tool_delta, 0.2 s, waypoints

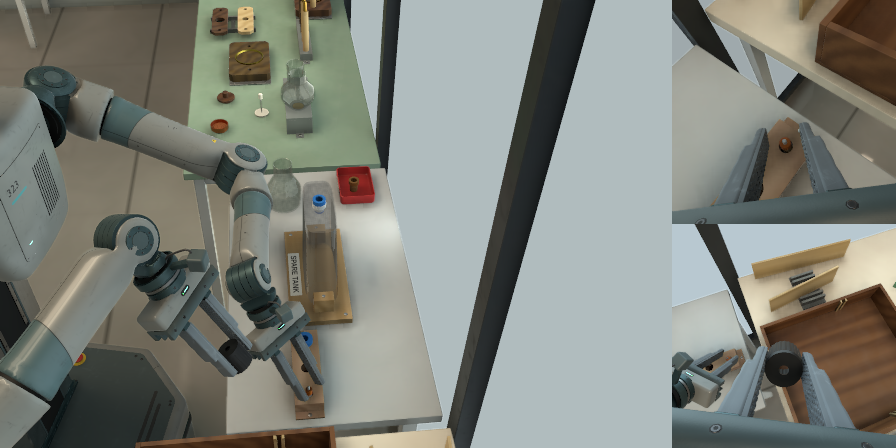R -150 908 650, 51 85 -14, -38 8 -92, 40. L -42 1212 794, 45 81 -37, -64 0 -77, 38. Camera 1272, 1 69 72, 100 -1 0

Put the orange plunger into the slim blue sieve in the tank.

R500500500500500500488 L497499503500500500500
